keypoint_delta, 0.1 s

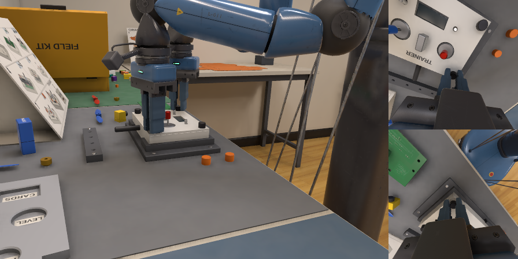R -36 177 771, 0 100 0, 98 0 -20, 14. L -77 178 587, 0 100 0, 60 0 -80, 14. Base. Camera 238, 1 30 95, 100 -3 0

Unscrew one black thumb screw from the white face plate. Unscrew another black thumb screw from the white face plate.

R500498500514501488485501512 L500500500497501518502501481 B500500500
